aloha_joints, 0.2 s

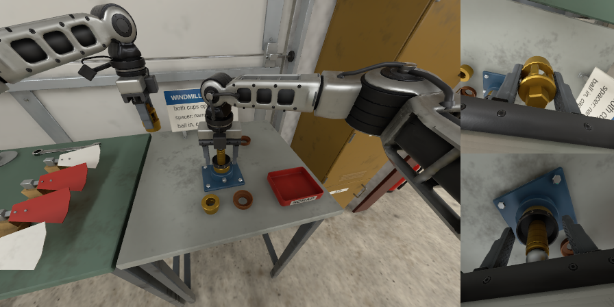R joints 98 9 -98 77 -81 85 -112, 472 12 75, 0 0 -100, 0 -100 0, 71. L joints 105 34 -91 72 100 -101 140, 531 212 183, 0 -1 -100, 98 19 0, 43. Torso joints 394. Base. Head -2 40. Camera 125 -3 396, 76 -3 -65, -4 -100 0
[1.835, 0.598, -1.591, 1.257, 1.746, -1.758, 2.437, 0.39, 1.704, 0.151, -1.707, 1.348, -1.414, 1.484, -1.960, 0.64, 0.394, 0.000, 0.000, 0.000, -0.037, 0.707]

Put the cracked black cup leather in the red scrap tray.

[1.837, 0.597, -1.590, 1.257, 1.747, -1.760, 2.437, 0.31, 1.705, 0.151, -1.706, 1.347, -1.413, 1.486, -1.961, 0.46, 0.394, 0.000, 0.000, 0.000, -0.038, 0.706]
